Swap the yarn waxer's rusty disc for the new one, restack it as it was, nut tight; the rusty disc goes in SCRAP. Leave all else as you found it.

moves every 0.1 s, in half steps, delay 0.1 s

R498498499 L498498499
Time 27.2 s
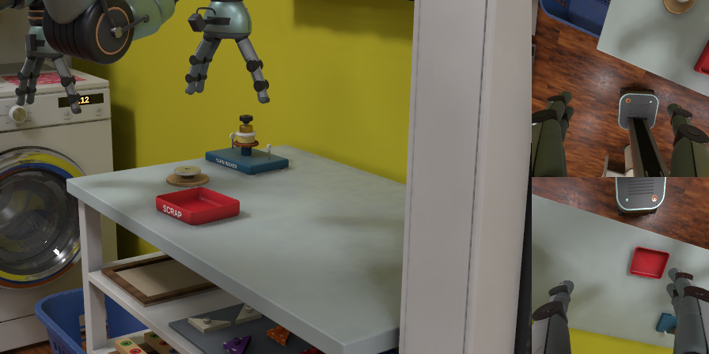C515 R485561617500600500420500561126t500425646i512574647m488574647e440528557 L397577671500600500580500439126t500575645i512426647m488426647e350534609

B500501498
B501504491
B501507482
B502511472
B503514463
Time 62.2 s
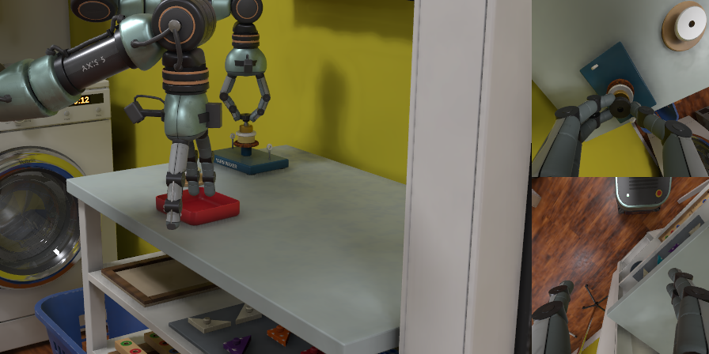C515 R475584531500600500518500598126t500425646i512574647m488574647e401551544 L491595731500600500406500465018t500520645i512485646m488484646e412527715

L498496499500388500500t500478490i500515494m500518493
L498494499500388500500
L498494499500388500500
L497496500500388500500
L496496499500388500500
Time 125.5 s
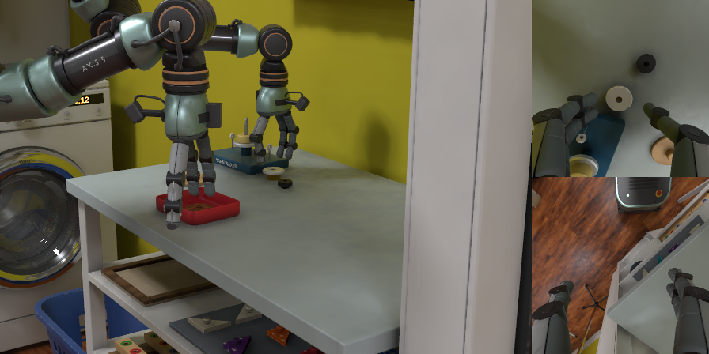C515 R475584531500600500518500598126t500425646i512574647m488574647e401551544 L505610700500600500439500421063t500541645i512461646m488461647e427540690

L498498499
hold
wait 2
L497508500t500495500i500505500m500505500
L497518500
L496524499t500495500i500505500m500505500
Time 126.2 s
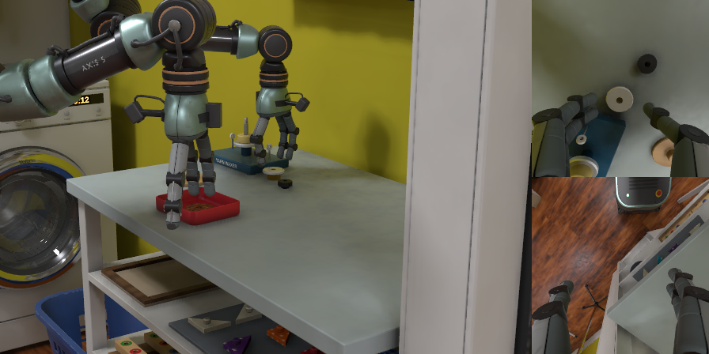C515 R475584531500600500518500598126t500425646i512574647m488574647e401551544 L505613701500600500439500421057t500537645i512464646m488464647e428540689

L498524499t500495500i500505500m500505500
L498518499t500495500i500505500m500505500
L498508499t500495500i500505500m500505500
Lt500495500i500505500m500505500
L497498498t500495500i500505500m500505500
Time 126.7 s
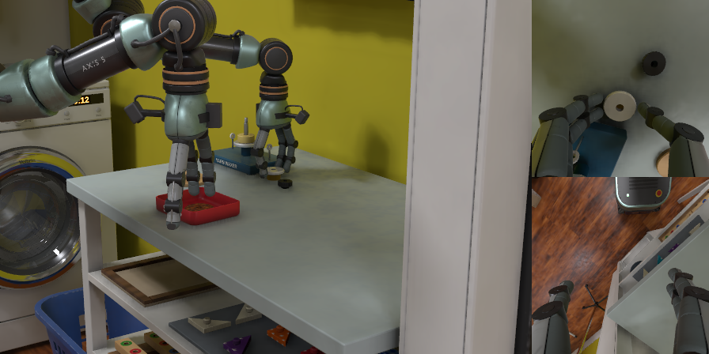C515 R475584531500600500518500598126t500425646i512574647m488574647e401551544 L505617701500600500439500421043t500531645i512470647m488470647e429539687

Lt500495500i500505500m500505500
Lt500499500i500505500m500505500
Lt500498500i500501500m500502500
Lt500492498i500505499m500506498
Lt500486496i500508498m500509497
Lt500485495i500510497m500511497
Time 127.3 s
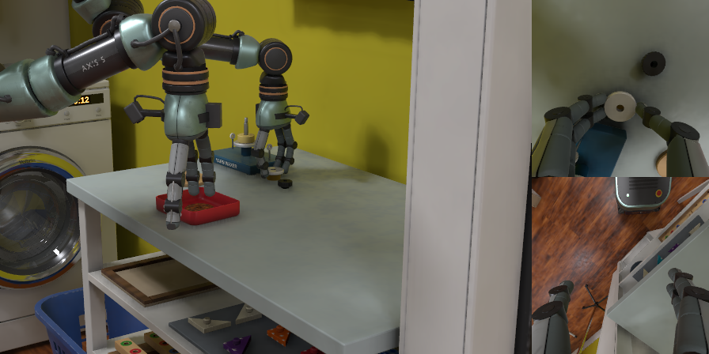C515 R475584531500600500518500598126t500425646i512574647m488574647e401551544 L505617700500600500439500421036t500527645i512474647m488473647e429540687

L498492499t500485496i500511497m500512497
L497474500
L495452504
L489438516
L480434532
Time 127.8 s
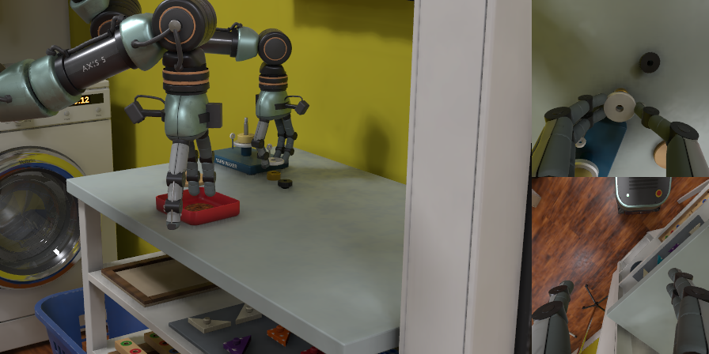C515 R475584531500600500518500598126t500425646i512574647m488574647e401551544 L504607703500600500439500421036t500527645i512474646m488473647e426539691

L471430553
L463428567
L459434576
L459446576
L469464559
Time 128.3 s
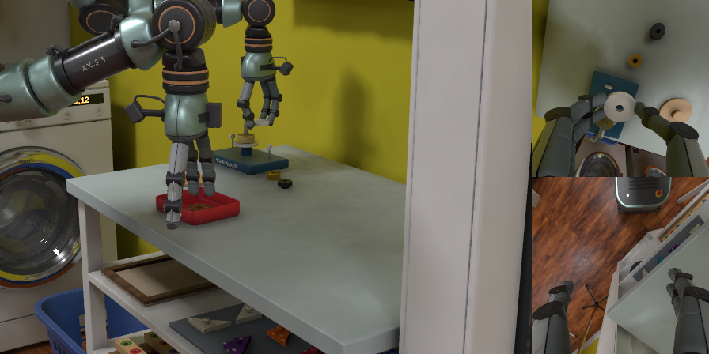C515 R475584531500600500518500598126t500425646i512574647m488574647e401551544 L495592720500600500439500421036t500527645i512474646m488473647e416531710

L477480543
L477496540
L477508540
L483510525
L493504507
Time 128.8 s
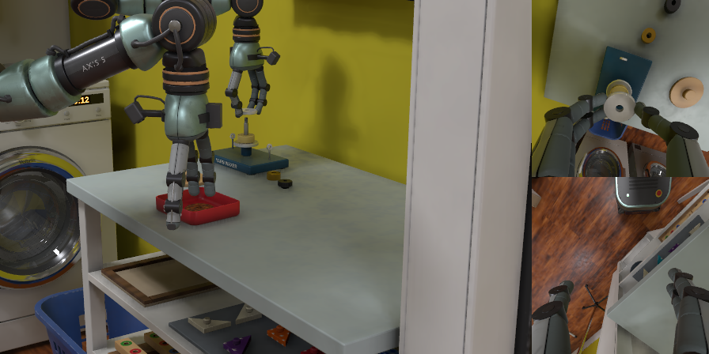C515 R475584531500600500518500598126t500425646i512574647m488574647e401551544 L490592731500600500439500421036t500527645i512474646m488473647e412526717

hold
L498498496
L498498496
hold
hold
L497500498
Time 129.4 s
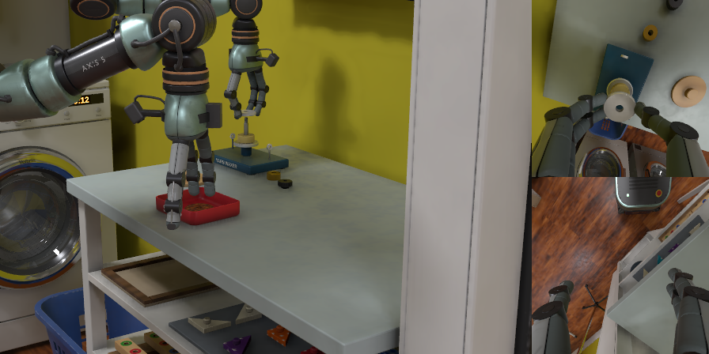C515 R475584531500600500518500598126t500425646i512574647m488574647e401551544 L490592731500600500439500421036t500527645i512474646m488473647e412526717

L497502498
L497508498
L498510499
L498512499
L497514500
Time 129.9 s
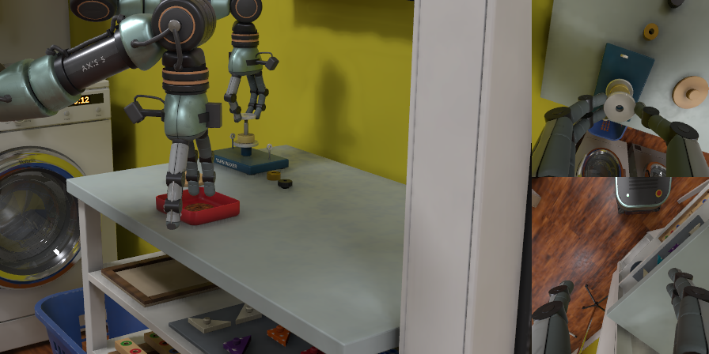C515 R475584531500600500518500598126t500425646i512574647m488574647e401551544 L490595730500600500439500421036t500527645i512474646m488473647e412528715

L496514499
L497510498
L498506496
hold
hold
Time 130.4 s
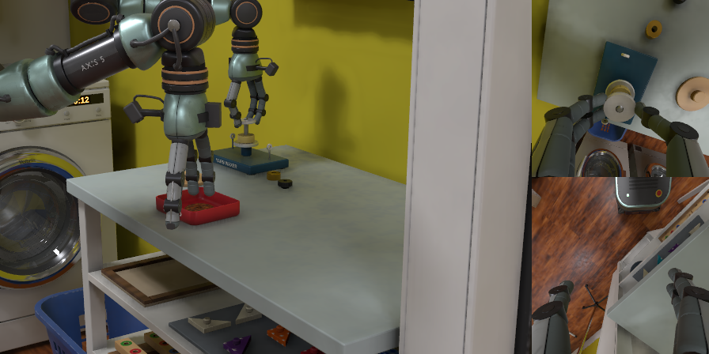C515 R475584531500600500518500598126t500425646i512574647m488574647e401551544 L490597731500600500439500421036t500526645i512474646m488473647e413529714

L497502498
L497498498
L498498499
L500498500
L497498500
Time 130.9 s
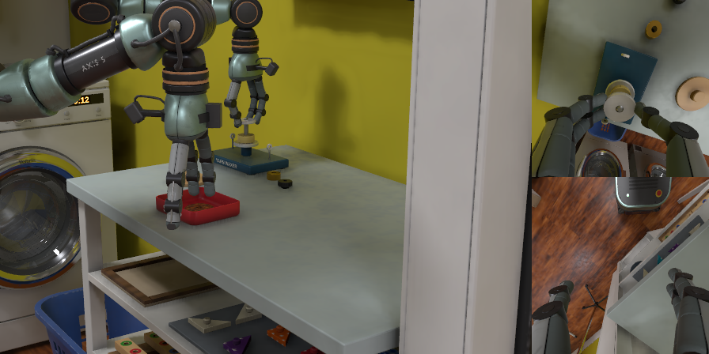C515 R475584531500600500518500598126t500425646i512574647m488574647e401551544 L490597731500600500439500421036t500527645i512474646m488474647e413528714

hold
L496498499
L494498498
L495498497
L496498495
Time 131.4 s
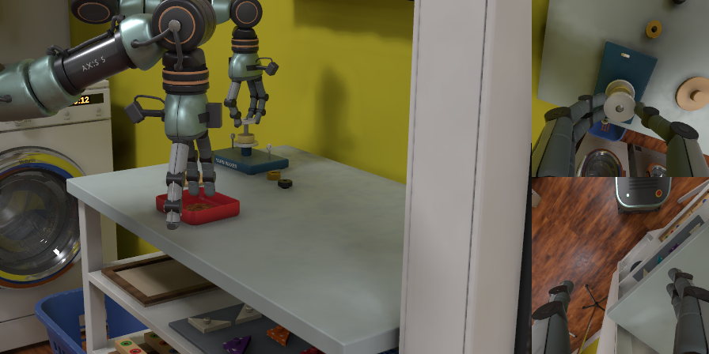C515 R475584531500600500518500598126t500425646i512574647m488574647e401551544 L490597731500600500439500421036t500527645i512474646m488473647e412528715

hold
L498498496
L501498496
hold
L500498500
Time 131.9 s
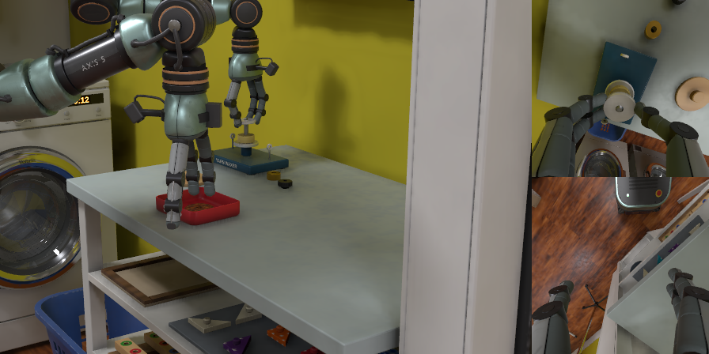C515 R475584531500600500518500598126t500425646i512574647m488574647e401551544 L490597730500600500439500421036t500527645i512474646m488473647e413529714

hold
L499496502
L496496502
L496498499
hold
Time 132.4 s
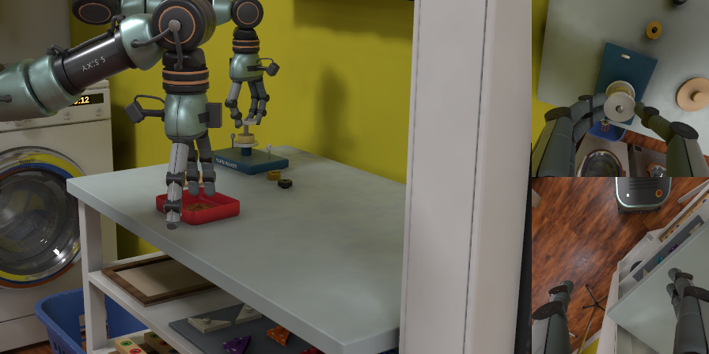C515 R475584531500600500518500598126t500425646i512574647m488574647e401551544 L490597731500600500439500421036t500527645i512474646m488473647e413529714

L497502498
L497502498
L497500498
hold
hold
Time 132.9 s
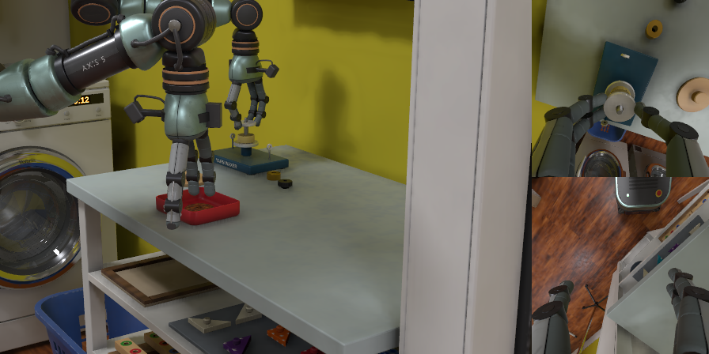C515 R475584531500600500518500598126t500425646i512574647m488574647e401551544 L490598730500600500439500421036t500527645i512474646m488473647e413529714

L497508498
L497518498
L498520499
L498516499
L496510499
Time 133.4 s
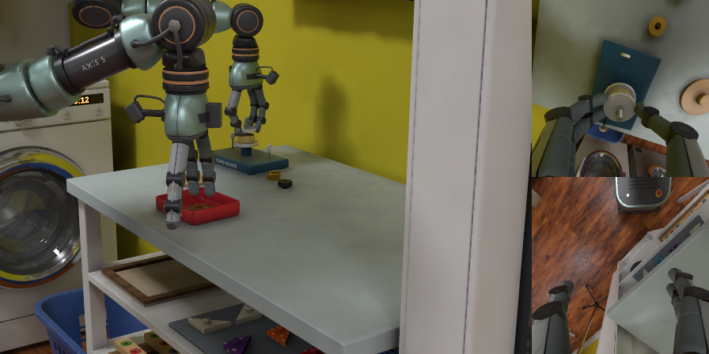C515 R475584531500600500518500598126t500425646i512574647m488574647e401551544 L490603730500600500439500421036t500527645i512474646m488473647e414531712

L496504499
hold
hold
hold
Lt500493498i500505499m500506499
Lt500499500i500501500m500501500
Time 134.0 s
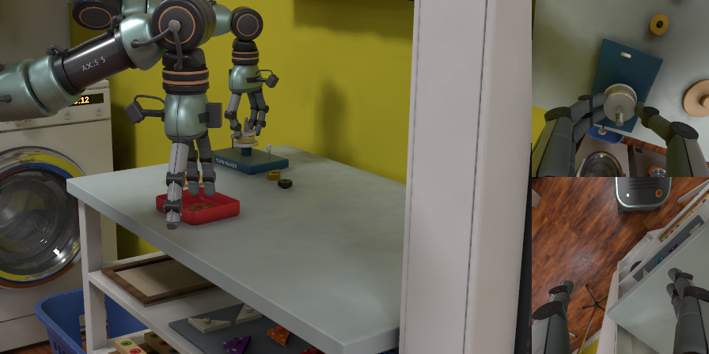C515 R475584531500600500518500598126t500425646i512574647m488574647e401551544 L490603731500600500439500421036t500527645i512474646m488473647e414531712

Lt500502500i500499500m500499500
Lt500503500i500497500m500497500
Lt500503500i500496500m500496500
L498494499t500503500
L498474499
